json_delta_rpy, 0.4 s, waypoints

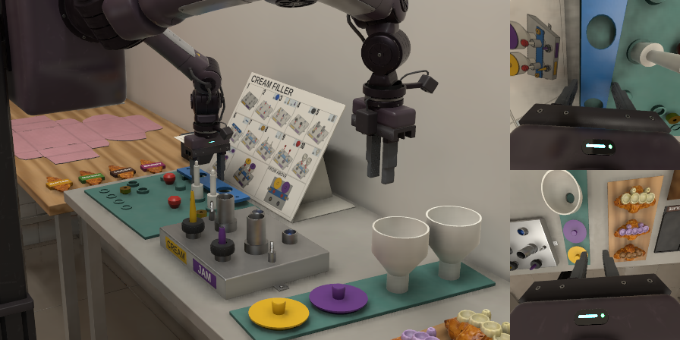R 475 -360 1145, 0 0 -100, 1 -100 0, 28. L 539 421 881, 0 0 -100, -100 -5 0, 65. Base. Camera -366 -1400 1613, 47 82 -33, 87 -50 -1

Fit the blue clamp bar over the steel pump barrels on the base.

{"right": {"position": {"x": 0.1, "y": -0.1, "z": 0.0}, "rotation": {"roll": -0.1, "pitch": 0.2, "yaw": -0.6}}, "left": {"position": {"x": -0.2, "y": -0.2, "z": 0.0}, "rotation": {"roll": 0.1, "pitch": 0.3, "yaw": 0.1}, "grip": 0.22}, "base": {"forward": -0.1, "left": 0.3, "turn_left": 0.0}}
